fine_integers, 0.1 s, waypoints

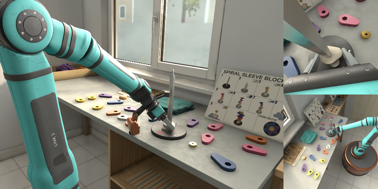R 572 11 46, 57 -32 -76, -49 -87 0, 70. Base. Camera -186 -596 467, 66 70 -28, 73 -68 3
57187,1059,4581,26949,-7055,10046,7027,0,0,0

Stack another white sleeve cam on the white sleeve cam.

57172,1064,4664,26973,-7062,9984,6375,58,24,-6
